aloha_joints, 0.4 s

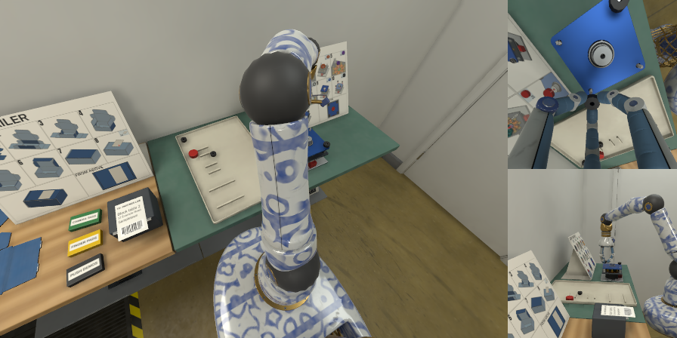R joints -3 22 -46 95 17 70 -167, 433 -242 128, -1 1 -100, -50 87 1, 19, tips 0 -18 146, 15 8 146, -15 9 146. Torso joints 447. Base. Camera 7 117 613, 54 -27 -80, -45 -89 0
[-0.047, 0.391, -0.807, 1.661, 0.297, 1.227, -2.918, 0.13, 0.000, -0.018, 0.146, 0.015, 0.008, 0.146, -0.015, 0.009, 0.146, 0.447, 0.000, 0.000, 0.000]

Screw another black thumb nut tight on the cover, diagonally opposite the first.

[-0.031, 0.392, -0.787, 1.666, 0.295, 1.209, -2.986, 0.03, 0.000, -0.009, 0.142, 0.005, 0.003, 0.141, -0.005, 0.003, 0.141, 0.447, 0.000, 0.000, 0.000]
